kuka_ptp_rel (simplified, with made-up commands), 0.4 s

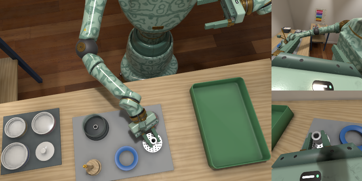R joints 73 23 -69 67 60 -41 -153, 738 -89 71, 71 41 -58, 50 -87 0, 28. L joints 63 72 -31 137 -52 50 -59, 344 113 371, 3 -98 -17, -99 -1 -13, 110. Torso joints 277. Camera 851 -173 1001, -35 3 -94, 8 100 0

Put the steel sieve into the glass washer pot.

R: PTP_REL {A1 1.72, A2 6.74, A3 1.10, A4 8.53, A5 3.20, A6 -5.14, A7 3.11}
R: GRIP(1.3)
L: PTP_REL {A1 0.06, A2 -0.03, A3 -0.04, A4 0.03, A5 -0.06, A6 -0.03, A7 0.09}
